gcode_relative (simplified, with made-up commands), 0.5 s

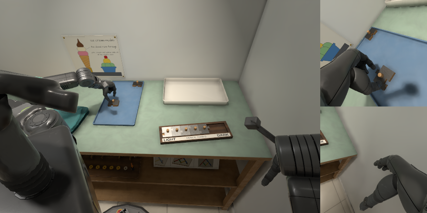R 543 -232 237, 0 0 -100, 100 0 0, 96, tips 15 -12 123, 21 106 124, 4 106 125, -13 107 122, -28 104 102. L 309 556 61, 0 0 -100, -86 -51 0, 20, tips 15 -22 125, 15 -71 126, 7 -44 74, -10 -41 65, -22 -39 60. Base. Camera 165 -251 693, 37 63 -69, 85 -53 -3

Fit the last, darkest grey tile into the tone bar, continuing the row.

T2 G91 G1 X0.7 Y-1.8 Z-0.4
